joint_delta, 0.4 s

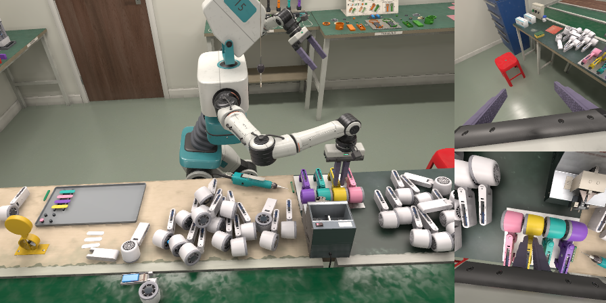R joints 99 73 -92 89 -87 96 -72, 450 -471 819, 0 0 -100, -100 4 0, 13. L joints 108 50 -70 117 89 -78 39, 492 111 1045, 60 -38 -71, -54 -84 0, 128. Torso joints 203. Base. Camera 52 -1443 1752, -1 79 -61, 100 -4 -6

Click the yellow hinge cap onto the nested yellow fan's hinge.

R481501494498496477496491 L500496498496499500500500 B500500500
